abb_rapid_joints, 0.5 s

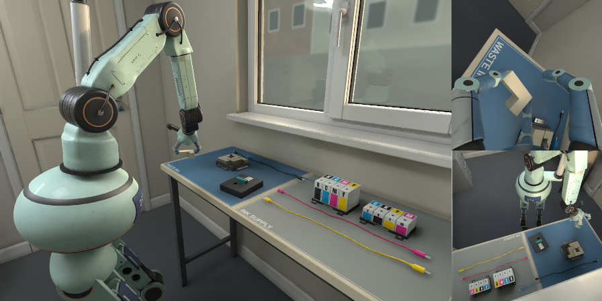R joints -34 37 127 -71 -36 78, 282 390 95, -5 69 -72, 88 37 29, 72, tips 0 -46 146, 33 19 146, -42 25 147. Torso joints 291. Base. Camera 154 -797 458, 25 92 -31, 96 -28 -3
MoveAbsJ [-33.9,36.7,126.9,-70.8,-35.8,78.3], vmax, fine, tool0;
g_MoveTo 72.2;
Set_thumb [0.0,-45.7,146.5];
Set_index [32.9,19.2,145.6];
Set_middle [-41.5,25.2,146.6];
Set_torso [291.0];
Set_base [0.0,0.0,0.0];

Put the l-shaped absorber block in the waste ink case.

MoveAbsJ [-35.3,34.1,132.5,-40.8,-34.4,69.3], vmax, fine, tool0;
g_MoveTo 57.2;
Set_thumb [0.0,-39.8,145.7];
Set_index [32.5,19.0,145.6];
Set_middle [-36.2,17.7,145.6];
Set_base [-0.1,-0.2,0.0];
